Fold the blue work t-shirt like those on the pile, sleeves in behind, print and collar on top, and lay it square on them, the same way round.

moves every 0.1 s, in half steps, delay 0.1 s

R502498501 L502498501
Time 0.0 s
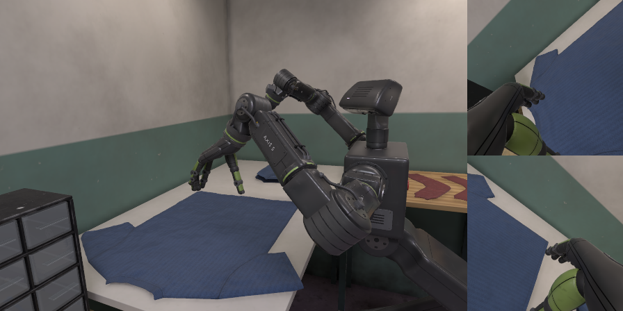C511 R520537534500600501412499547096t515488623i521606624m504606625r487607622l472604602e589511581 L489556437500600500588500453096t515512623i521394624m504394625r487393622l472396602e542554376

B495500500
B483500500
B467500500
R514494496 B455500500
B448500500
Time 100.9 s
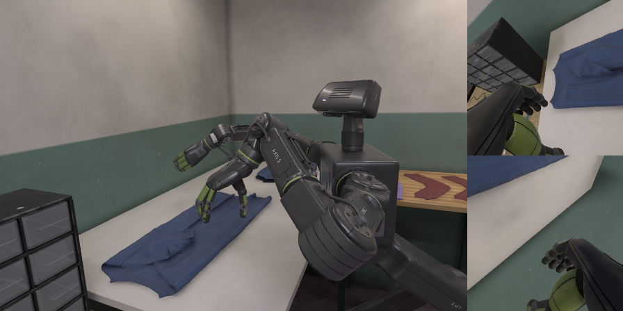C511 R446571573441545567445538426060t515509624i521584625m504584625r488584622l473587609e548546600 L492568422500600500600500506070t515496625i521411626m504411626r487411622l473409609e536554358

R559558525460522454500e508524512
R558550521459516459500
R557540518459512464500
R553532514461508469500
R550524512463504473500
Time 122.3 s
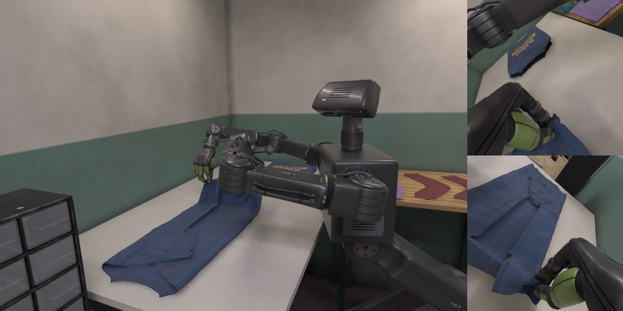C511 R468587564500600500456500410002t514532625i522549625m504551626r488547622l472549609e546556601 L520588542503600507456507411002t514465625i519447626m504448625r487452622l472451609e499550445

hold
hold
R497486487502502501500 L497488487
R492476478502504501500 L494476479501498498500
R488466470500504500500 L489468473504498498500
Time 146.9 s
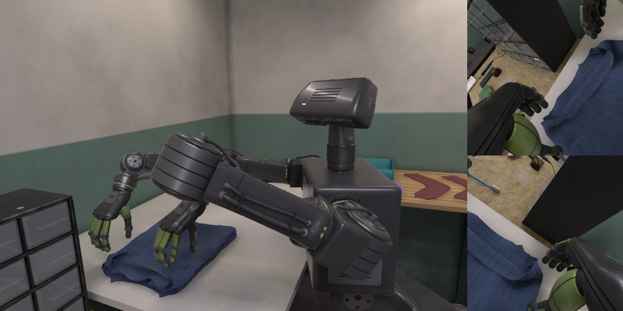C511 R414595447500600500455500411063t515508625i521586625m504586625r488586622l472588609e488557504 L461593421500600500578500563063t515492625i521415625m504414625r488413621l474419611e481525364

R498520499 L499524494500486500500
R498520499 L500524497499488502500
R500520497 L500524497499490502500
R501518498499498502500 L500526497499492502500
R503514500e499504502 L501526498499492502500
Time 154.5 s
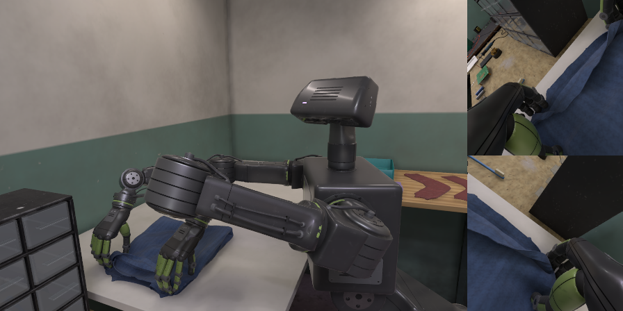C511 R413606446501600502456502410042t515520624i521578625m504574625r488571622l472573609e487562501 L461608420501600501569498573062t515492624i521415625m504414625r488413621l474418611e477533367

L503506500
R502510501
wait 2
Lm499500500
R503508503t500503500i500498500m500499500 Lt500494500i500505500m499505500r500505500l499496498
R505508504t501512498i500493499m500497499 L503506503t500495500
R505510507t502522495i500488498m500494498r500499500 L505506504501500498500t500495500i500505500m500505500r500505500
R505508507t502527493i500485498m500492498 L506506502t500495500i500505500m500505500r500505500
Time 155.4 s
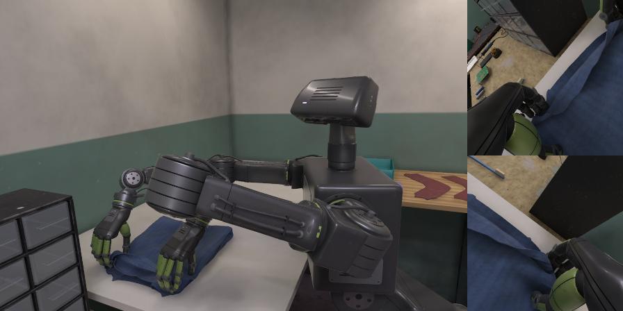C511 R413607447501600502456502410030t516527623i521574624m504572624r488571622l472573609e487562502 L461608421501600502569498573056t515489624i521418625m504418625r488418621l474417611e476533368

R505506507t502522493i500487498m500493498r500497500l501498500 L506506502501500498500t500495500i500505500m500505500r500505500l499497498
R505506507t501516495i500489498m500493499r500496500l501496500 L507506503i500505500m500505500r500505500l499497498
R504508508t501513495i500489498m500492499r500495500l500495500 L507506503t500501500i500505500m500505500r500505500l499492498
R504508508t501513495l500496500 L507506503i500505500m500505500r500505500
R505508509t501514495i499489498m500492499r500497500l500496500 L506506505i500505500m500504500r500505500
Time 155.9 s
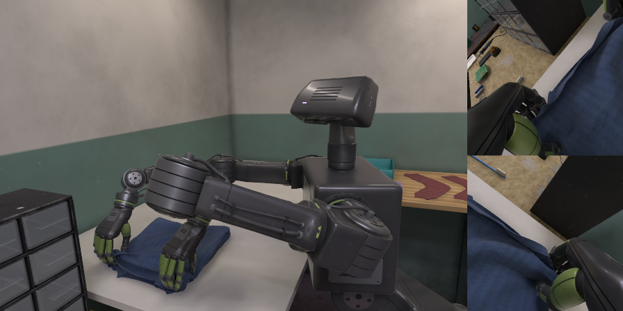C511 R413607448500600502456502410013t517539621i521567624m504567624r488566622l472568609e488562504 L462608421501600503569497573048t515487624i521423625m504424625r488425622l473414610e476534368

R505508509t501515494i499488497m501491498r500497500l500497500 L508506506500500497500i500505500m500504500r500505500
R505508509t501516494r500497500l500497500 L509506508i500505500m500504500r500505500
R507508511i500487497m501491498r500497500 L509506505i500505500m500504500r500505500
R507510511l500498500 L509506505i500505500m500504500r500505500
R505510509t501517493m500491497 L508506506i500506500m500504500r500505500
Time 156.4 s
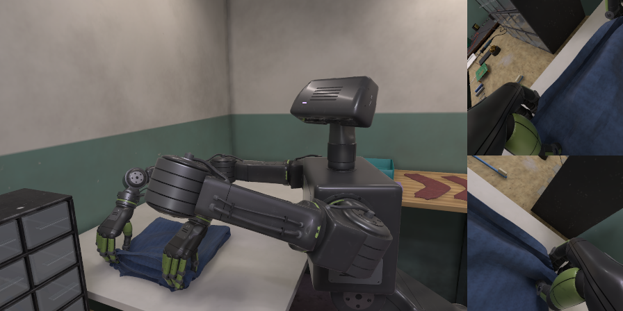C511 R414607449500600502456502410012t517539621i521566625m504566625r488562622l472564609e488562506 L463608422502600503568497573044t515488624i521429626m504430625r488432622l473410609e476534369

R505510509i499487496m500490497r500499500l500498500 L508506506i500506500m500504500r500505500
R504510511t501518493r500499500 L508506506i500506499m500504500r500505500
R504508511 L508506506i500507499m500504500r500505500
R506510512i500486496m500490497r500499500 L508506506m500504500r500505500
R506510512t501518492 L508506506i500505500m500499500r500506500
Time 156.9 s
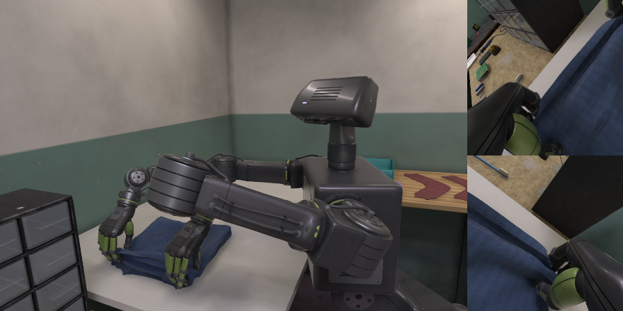C511 R415607450500600502456502410011t517539622i521566625m504565625r488560622l472562609e489563507 L464608423502600502568497573038t515488624i521435625m504435625r488440622l473410609e476534371

Rl500499500 L509506505i500504500r500506500
Rr500499500 L509506505i500505500r500506500
R502508504t501519492 L508506506i500506500r500506499
L508506506i500506500r500506499
R502510504m501489497 Lt500497500i500504499
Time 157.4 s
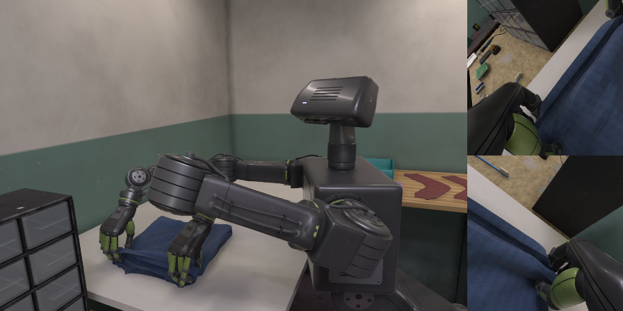C511 R415607451501600502456502410011t517539622i521565625m504565626r488559622l472561609e489563508 L465608425502600503568497573036t515489624i521439626m504435625r488448622l472410609e476534372

Ri499486496 Lt500485499i499507497m500502500r500495500
Lt501474496i499512495m500505499l500501500
Rm500489496r500499500l500499500 L504506501t502468493i499516494m500508498r500495500
Ri499485496 Lt502474493i499514495m500508498r500501500l500502501
L503506500t501479493i499514495m500507498r500504500l500502501
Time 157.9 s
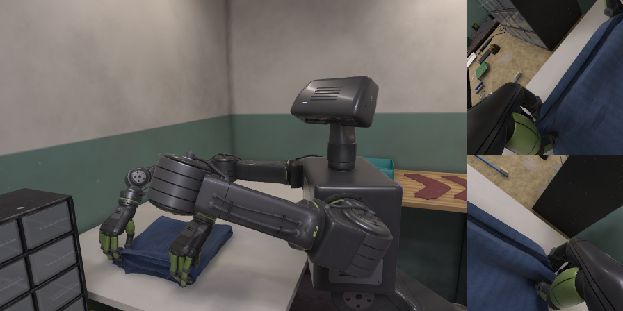C511 R415607451500600502456502410011t517539622i521565625m504565626r488559622l472560609e489563508 L465608425502600503569496573012t516471623i521446624m504440623r488444622l472411609e476534372

Rt501520491 Lt501480493i499516494m500505499r500505500
Ri499485495m501489496 Lt502479493i499517494m500505499r500505499l501500500
Rr500499500 Lt502478493i499517494r500505499
Lt502477492i500518493m500505499r500505499
Lt503476492i503519493m500504500r500505499
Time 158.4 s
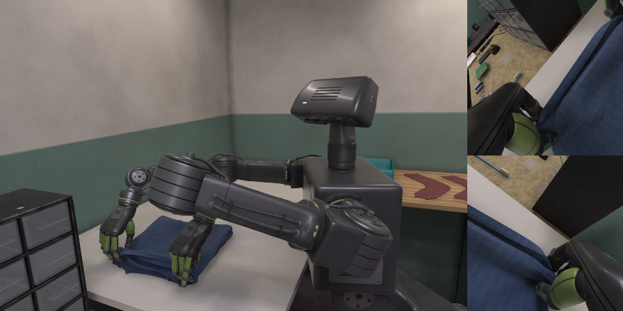C511 R415607451500600502456502410011t517539622i521564625m504564626r488558622l472560609e489563508 L465608425502600503569497573008t514471623i517448625m504447622r487448622l472412610e476534372

Lt503475491m500504499
Lt502474491i497519492m501504499
Lt502473490i499519491m501504499
Li499519491m501504499
Lt502472490m500504499
hold
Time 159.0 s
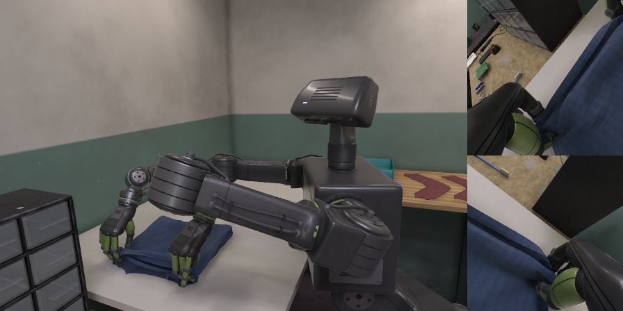C511 R415607451500600502456502410011t517539622i521564625m504564626r488558622l472560609e489563508 L465608425502600503568497573006t516471624i521450626m505450623r487451622l472411609e476534372

hold
Lm500505498
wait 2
R502502504 L504500501t502471489
R503492505 L506492502
R503484505501500498500 L505482504499500502500
R503476505t502521491 L505474504497502503500
R503468505m500489496l500499500 L505470504
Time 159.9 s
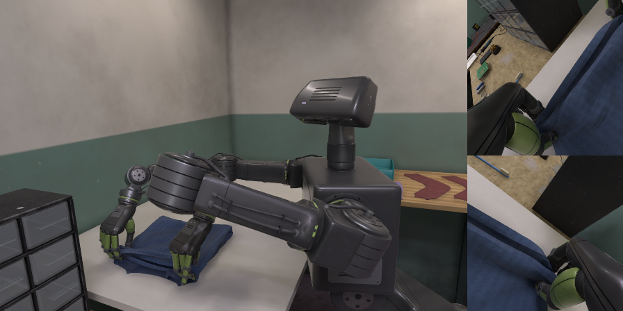C511 R416605452502600502456503410010t517539622i521564625m504564626r488557622l472560609e489561509 L466606426502600502569497573006t516471624i521449626m504450624r487451622l472411609e477532373

R505466504499502502500 L505466504497502503500
R503464505 L506464505497504503500
R504464508497502500500 L507464508
R505464509496502502500 L505464509497504500500e518468509
R508464512 L505462509496504502500e527456514
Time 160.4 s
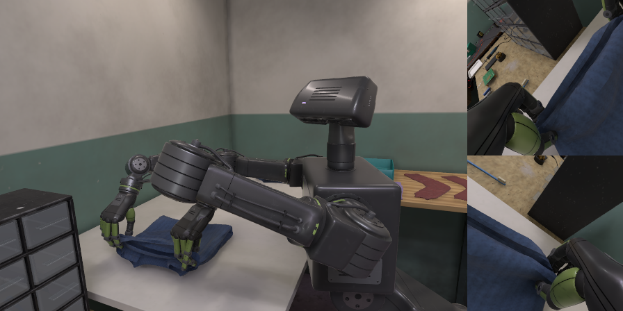C511 R416596454501600501455501411010t517539622i521564625m504563626r488557622l472559609e490558511 L467597427500600500571500571006t516471624i521449626m504450624r487452622l472411609e480526374

R510462513497502500500 L508462512497504503500e523464513
R508462512496502502500 L510464510497504503500e514476509
R507468513 L507466511e511482509
R507472513499502502500 L506468512499504502500e518474512
R510472513499502502500 L508472512499504502500e523470513
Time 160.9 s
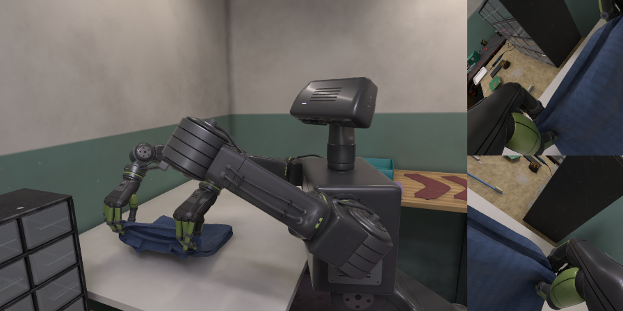C511 R418588457499600498454498411010t517539622i521564625m504563626r488557622l472559609e492555514 L468588430498600498573503568005t517470624i521449626m504450624r487452622l472411609e484520376

R510474513499502502500 L510474510e521474512
R508478512497502500500 L508478509499502502500
R505482509 L505480507
R505488504 L503488503499502502500
R503494500
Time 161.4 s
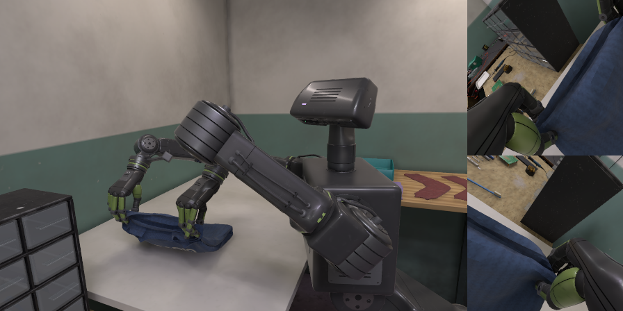C511 R420582460499600496453496412010t516539622i521564625m504563626r488557622l472559609e494553518 L469582433497600497575504566005t517470624i521449626m504450624r487452622l472411609e488514379

hold
hold
R501498498
hold
R500498497
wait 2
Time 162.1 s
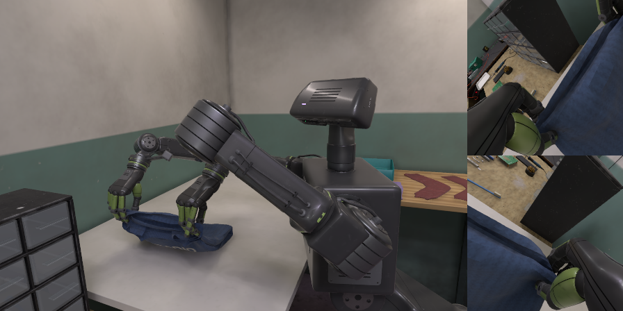C511 R420582460499600496453496412010t516539622i521564625m504563626r488557622l472559609e494552518 L469582433496600496575505566005t517470624i521449626m504450624r487452622l472411609e489514379

hold
L503498500
hold
R501494498 L501496498
R501486498e502484501 L501488498e500488500
R501474498e502472501 L501474498e500476500
R503462500e502464501 L503462500e500466500
R503456500e500462500 L504456498e500462497
R501446498e500456497 L503446497e503456497
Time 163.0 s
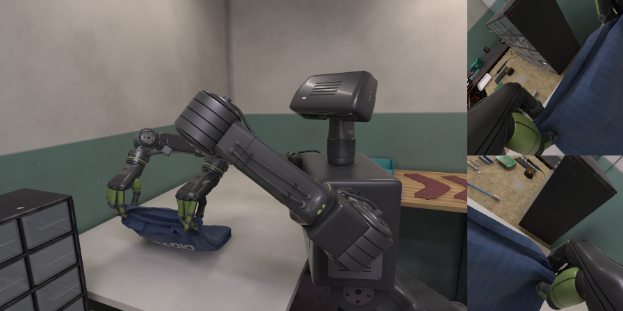C511 R420577460499600496453496412010t516539622i521564625m504563626r488557622l472559609e494547518 L469577433497600496575505566005t517470624i521449626m504450624r487452622l472411609e489509380

R501450498e500456497 L501450498e501456498
R501456498e500458500 L501456498e500460500
R501460498e500462500 L501460498e498462499
R501458498e498462499 L501458498e498460499
R503456497e498460499 L503456500e500458500
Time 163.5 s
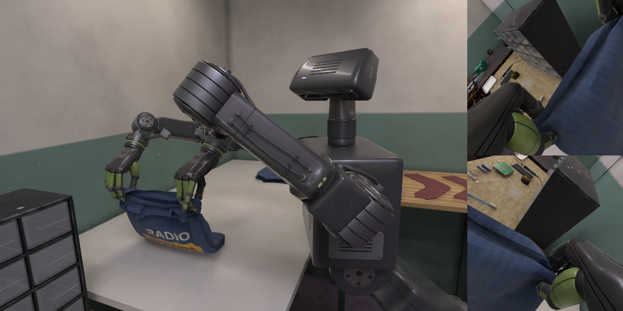C511 R420563460499600496453496412010t516539622i521564625m504563626r488557622l472559609e494533518 L469564433496600496575505566005t517470624i521449626m504450624r487452622l472411609e489495379

R503454497e500458500 L504456498e500458500
R501454498e500458500 L503456497e498460499
R503456500e500458500 L501456498e498460499
R503458500e500460500 L501458498e500460500
R501458498e498462499 L503458500e500460500
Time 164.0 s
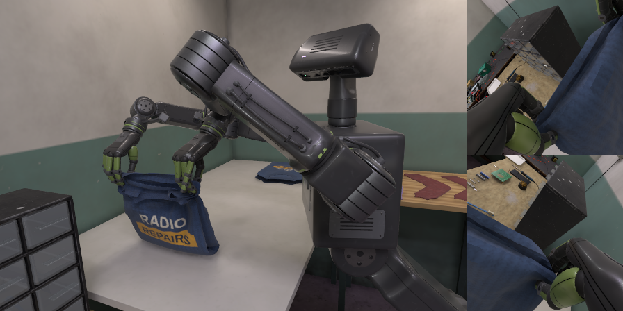C511 R420552460499600497453496412010t516539622i521564625m504563626r488557622l472559609e494522518 L469552433496600496575505566005t517470624i521449626m504450624r487452622l472411609e489484379

R501456498e498460499 L504458498e498460499
R501456498e498458499 L504456498e498460499
R501456498e500460500 L503458497e498460499
R503458500e500462500 L501460498e497460500
R504466498e499462502 L501466498e496462502
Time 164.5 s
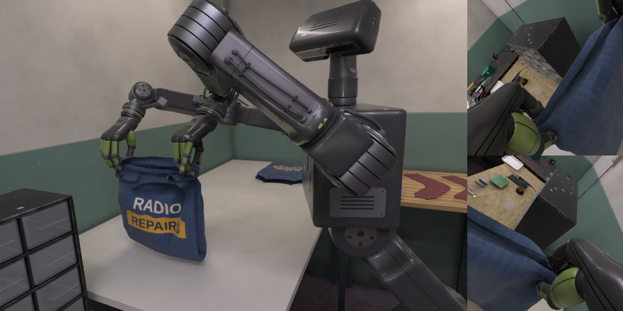C511 R420542460499600496453496412010t516539622i521564625m504563626r488557622l472559609e494513518 L469542433496600496575505566005t517470624i521449626m504450624r487452622l472411609e489475379

R501476498e500472500 L503474500e496472502
R501488498 Le497486500
hold
hold
hold
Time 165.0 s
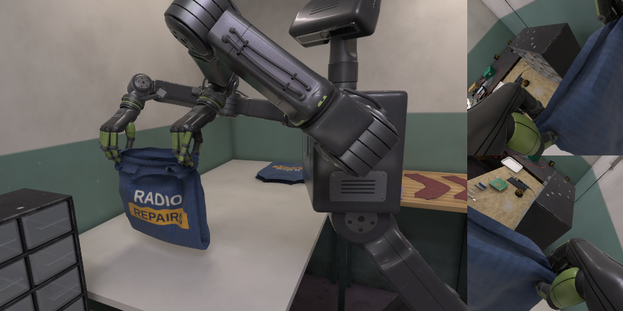C511 R420537460499600497453496412010t516539622i521564625m504563626r488557622l472559609e494507518 L469537433496600496575505566005t517470624i521449626m504450624r487452622l472411609e489468380

hold
L503496497
hold
hold
hold
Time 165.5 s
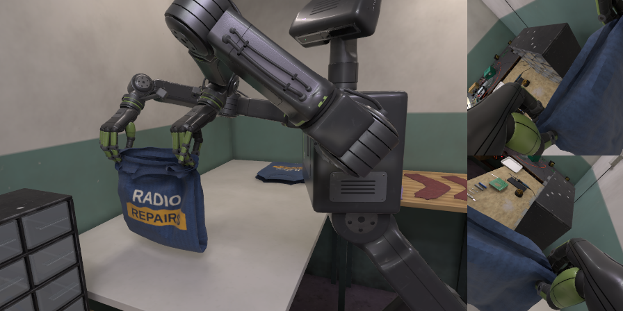C511 R420537460499600496453496412010t516539622i521564625m504563626r488557622l472559609e494507518 L469537433496600496575505566005t517470624i521449626m504450624r487452622l472411609e489468380

hold
hold
hold
hold
hold
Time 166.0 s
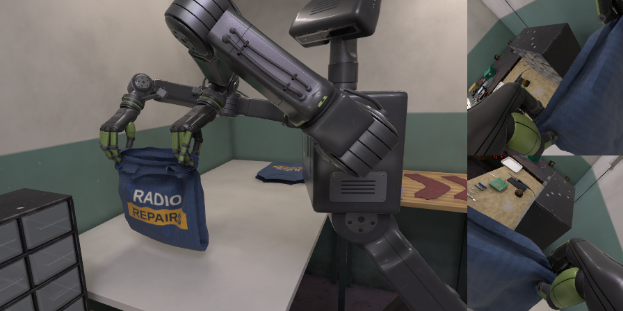C511 R420537460499600496453496412010t516539622i521564625m504563626r488557622l472559609e494507518 L469537433496600496575505566005t517470624i521449626m504450624r487452622l472411609e489468380

hold
R503494503499502502500 L501494498499502502500
R503490505499504504500 L500490497500504503500
R505486509496506505500 L498486499499506504500
R504486511495508503500 L497484497496508505500
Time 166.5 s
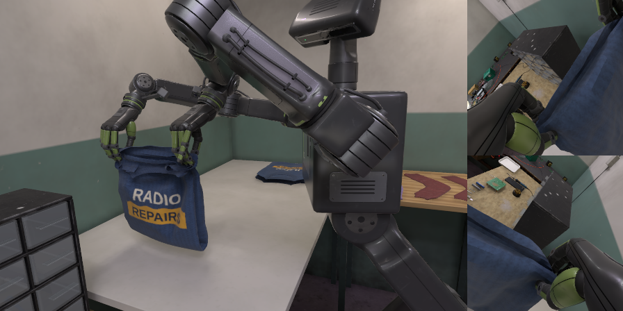C511 R420536461497600496451495413010t516539622i521564625m504563626r488557622l472559609e495507520 L469536433495600496576506565005t517470624i521449626m504450624r487452622l472411609e489468379

R504486514495510503500 L494484498496510505500
R504484514495510503500 L494484498496510505500
R506480515493510505500 L494482498495510506500
R506478518493512505500 L493480497497512507500
R505478519492514507500 L490480497497514507500
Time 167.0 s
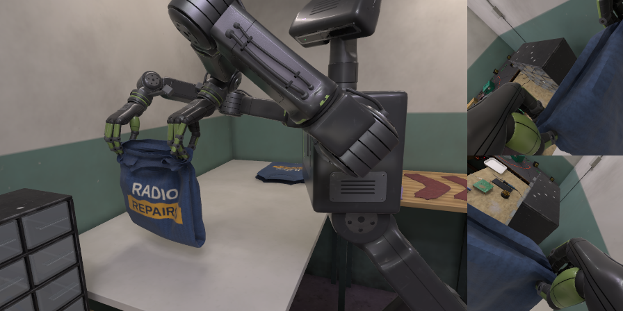C511 R421532465493599490444488418010t516539622i521564625m504563626r488557622l472559609e498506526 L466532433490599492581513557005t517470624i521449626m504450624r487452622l472411609e490466379

R505478519492514507500 L488478496495516509500
R506478521492514507500t502521491 L488478496495516509500
R506478521492514507500r500499500 L485478496495516509500
R506478521492516507500 L483478496495518509500
R508478519492518507500i500485495 L481478495495518509500
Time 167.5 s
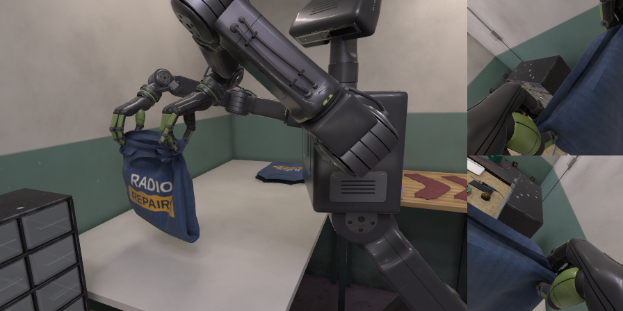C511 R421527471485598484435478427010t515539622i521564625m504563626r488557622l472559609e504506534 L462527432481598490587522543005t517470624i521449626m504450624r487452622l472411609e492464375

R508480519494518508500 L479480494497518510500
R506482518492518509500 L478482492497520510500
R506482518492518509500 L475482493497520510500
R506482518494520508500m501489496e526488521 L472482493497520510500
R505482517494520508500 L472484493498522509500
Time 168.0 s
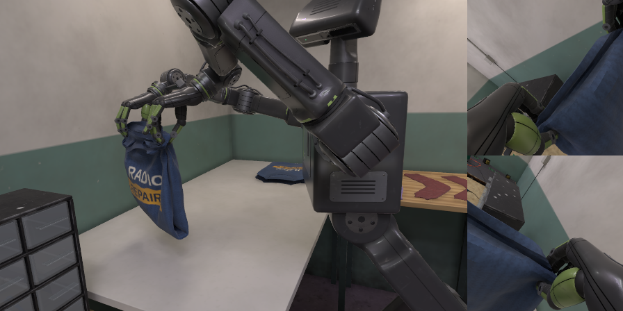C511 R422522477475595481425468441009t515539622i522564625m504563626r488557622l472559609e511506541 L455522431470595491591531526005t518470624i521449626m504450624r487452622l472411609e493464369

R505482517495520509500 L469484493500522510500
R505484517495520509500t504522491 L468484495500520510500
R505484517495520509500 L468486495500520510500e501506473
R507486516495520509500l500499500 L467486496500520510500
R509486515497520507500i499485495m500488495 L470486496500520510500t500473490
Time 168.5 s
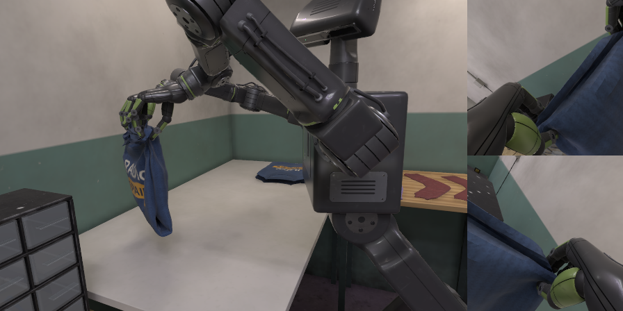C511 R423518482463591482418459460009t514539623i522563625m504564627r488557622l472559609e519503546 L444518431460592497591540506005t518470624i521449626m504450624r487452622l472411609e493466359

R508488512498520509500t504522490r500499500 L470490496500520510500
R508490512498520509500 L470492496500520510500
R511492509497520507500 L471492497501520508500
R512494507498520506500 L473492499502520507500
R513494506499518507500 L474494497502518507500
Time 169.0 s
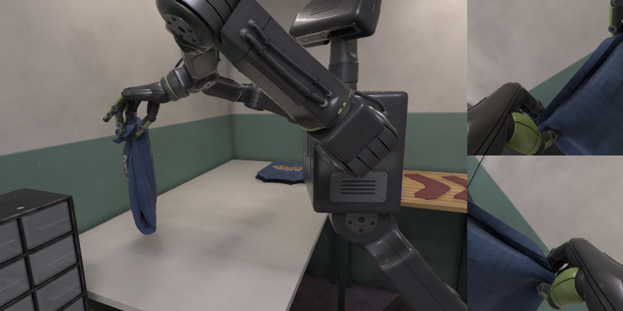C511 R425516486454588487415452476009t513539623i522563625m504563627r488557622l472558609e522503549 L435516431453588506588547489005t518469624i521448626m504450624r487452622l472411609e491471351

R513494503499516507500 L474496497502518507500
R513496503499516504500t505523490 L476496498502516507500
R513496503499516504500 L476496498502514507500e498514483
R513494500501516506500m501488495 L478494498501514506500
R513494500501514506500 L481494498502514504500
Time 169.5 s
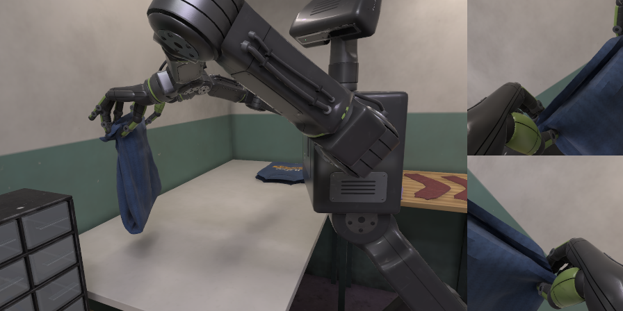C511 R428516487448585494416448490009t513539623i522563625m504563626r488557622l472558609e523504550 L428515431450585514582552477005t519469624i521448626m504450624r487452622l472411609e491475345

R513494497501512506500 L481496498502512504500
R510496498499512504500e497496497 L481498498502510504500
R511498496499510504500e498490496 L483498499502510504500
R511496496500510503500e495494496 L486496499502510504500
R511496496500510503500 L488496498502508504500
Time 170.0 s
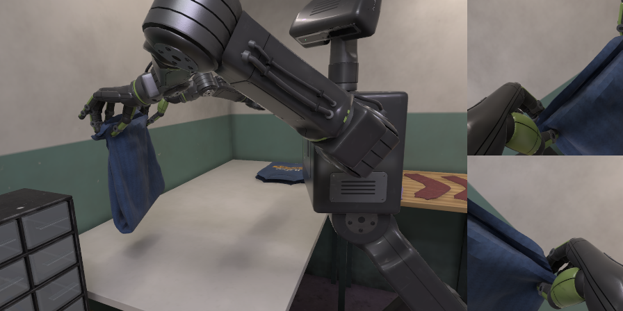C511 R430515487444583499417444498009t513539623i522562625m504563627r488556622l472558609e523503549 L423515432449584520578555470005t519469624i521448626m504450624r487452622l472411609e490478342

R510496498500508503500 L490498500502508504500
R508498496500508503500 L490498500502506501500
R508498496500506503500 L493496499502506501500
R507498498500506503500 L496498499
R507498498 L496498499500504503500
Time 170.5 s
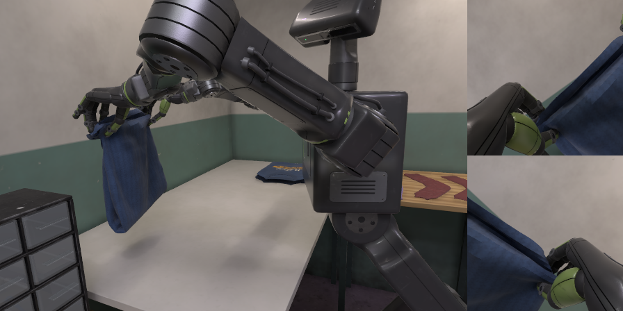C511 R431515487442582503418442504009t513539623i522562625m504563627r488557622l472558609e522502548 L419515432448582524575557466005t519469624i521448626m504450624r487452622l472411609e489480341

R505498497500502500500
hold
hold
R503496500
hold
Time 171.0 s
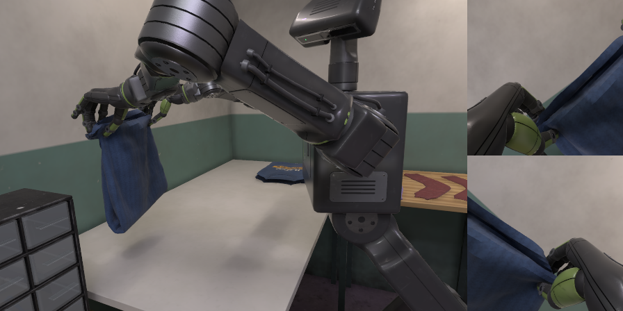C511 R432515487442582503418442505009t513539623i522562625m504563627r488557622l472558609e521502548 L419515432448582525574558465005t519469624i521448626m504450624r487452622l472411609e489481340

hold
R503496500
L504496498
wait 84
B500499499
B500497493
B500494482
B500490470
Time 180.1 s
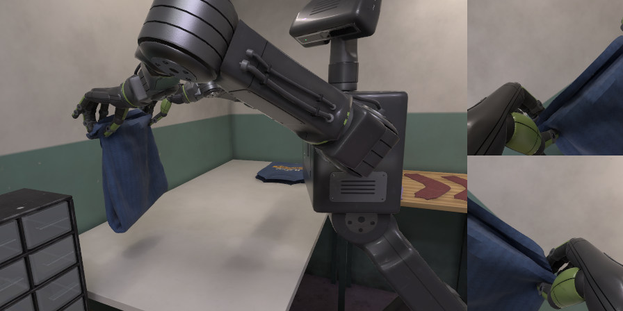C511 R433515489442582504419442506009t513539623i522562625m504563627r488557622l472558609e524502550 L419515434448582525574558464005t519469624i521448626m504450624r487452622l472411609e487481343

B499486459
B499483449
Rr500499500 B499480441
B498477434
Rl500499500 B498476429
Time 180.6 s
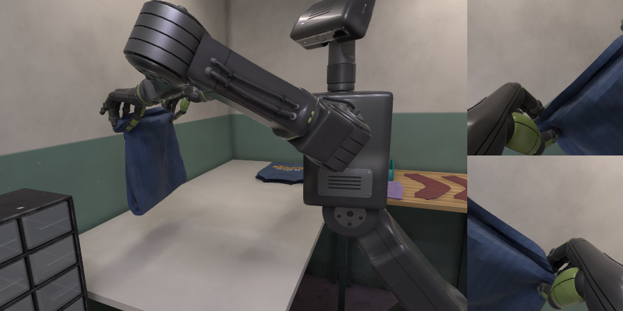C511 R445515517444582513420442519009t512539623i522562625m504563626r488556622l472558609e544502562 L423515465453582533567558453005t519469624i521448626m504450624r487452622l472411609e477481363

B498475424
L504496498500500500500 B498474422
B497473422
Rm500488495 B498474423
B498475426
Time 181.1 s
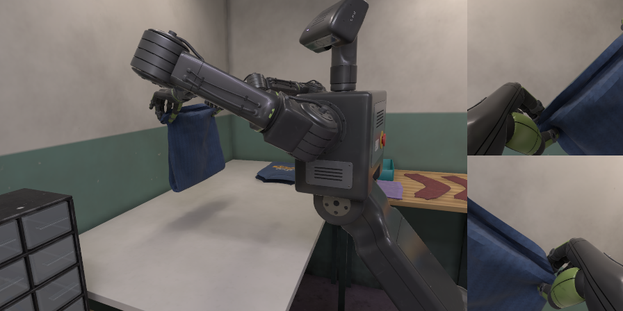C511 R479515561450582528429442540009t512539623i522562625m504563626r488556622l472557609e587502576 L444515518464582545551557436005t519469624i521448626m504450624r487452622l472411609e466481404

B498477431
B498479438
Ri498486495 B499482446
B499485455
Ri499486495 B500488464
